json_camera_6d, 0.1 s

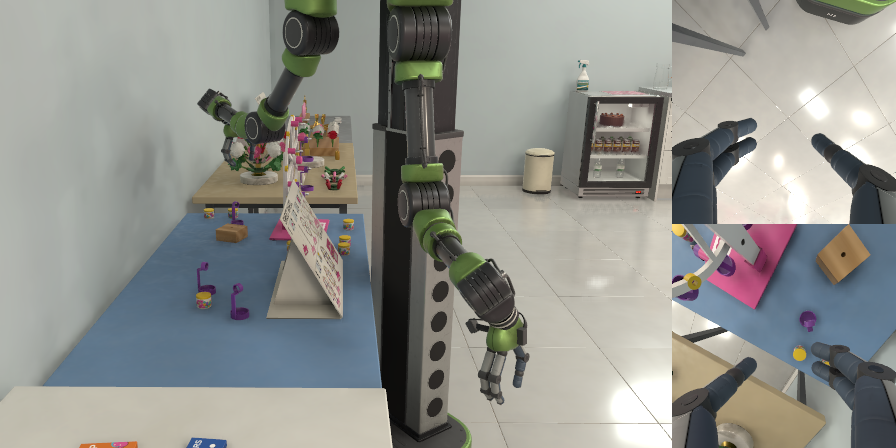R -346 -237 2394, 15 94 31, -84 28 -47, 59, tips 0 -39 145, 12 37 146, -12 38 147. L 333 321 1278, 6 97 22, 74 -19 65, 59, tips 0 39 145, 12 -37 146, -12 -37 146. Base. Camera 706, 0 -96 -29
{"right": {"position": [-0.346, -0.237, 2.394], "rotation": [0.529, 0.185, -0.828, -0.836, 0.285, -0.470], "gripper": 0.059, "thumb": [0.000, -0.039, 0.145], "index": [0.012, 0.037, 0.146], "middle": [-0.012, 0.038, 0.147]}, "left": {"position": [0.333, 0.321, 1.278], "rotation": [-0.673, -0.124, 0.729, 0.737, -0.194, 0.647], "gripper": 0.059, "thumb": [0.000, 0.039, 0.145], "index": [0.012, -0.037, 0.146], "middle": [-0.012, -0.037, 0.146]}, "base": [0.000, 0.000, 0.000]}

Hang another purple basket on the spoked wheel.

{"right": {"position": [-0.357, -0.153, 2.381], "rotation": [0.593, 0.240, -0.769, -0.804, 0.213, -0.554], "gripper": 0.059, "thumb": [0.000, -0.039, 0.145], "index": [0.012, 0.037, 0.146], "middle": [-0.012, 0.038, 0.147]}, "left": {"position": [0.333, 0.321, 1.278], "rotation": [-0.672, -0.125, 0.730, 0.738, -0.193, 0.647], "gripper": 0.060, "thumb": [0.000, 0.039, 0.145], "index": [0.012, -0.037, 0.146], "middle": [-0.012, -0.037, 0.146]}, "base": [0.000, 0.000, 0.000]}
